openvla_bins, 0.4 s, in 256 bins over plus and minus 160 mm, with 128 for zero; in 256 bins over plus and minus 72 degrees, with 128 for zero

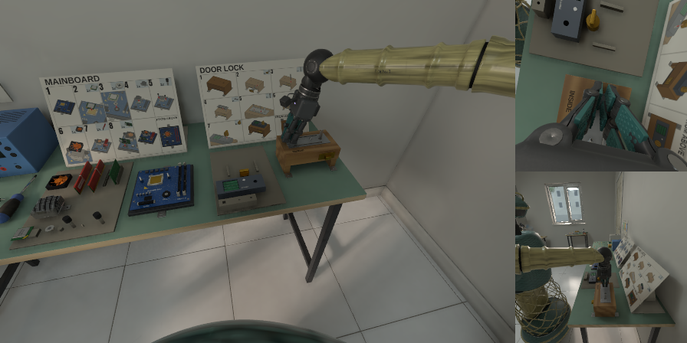R 108 -117 765, -26 73 63, -14 -67 73, 8. Camera 1343, 0 -74 -68

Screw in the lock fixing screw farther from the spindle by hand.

128 126 131 128 145 145 0
